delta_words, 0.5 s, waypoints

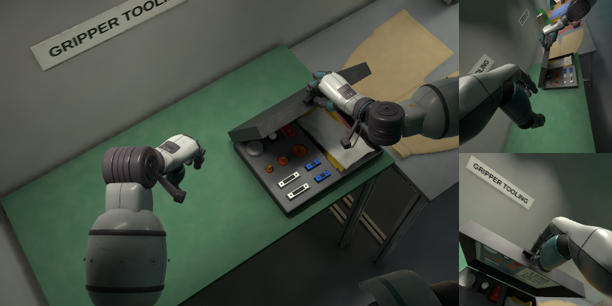R 193 1162 833, -31 83 47, -45 -56 69, 6, tips 21 46 153, 29 72 155, 6 73 154. L -145 1046 532, 0 100 0, -45 0 -89, 60, tips 22 -18 153, 30 -98 155, 6 -98 155. Base. Camera 1490, -4 87 49, 100 4 0

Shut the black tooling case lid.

R right 5 down 6 near 8 tipaway 1 close 6t501509497i500492497m500499499 L right 0 tipaway 0 close 1t500499500i500500500m500500500 B500500500
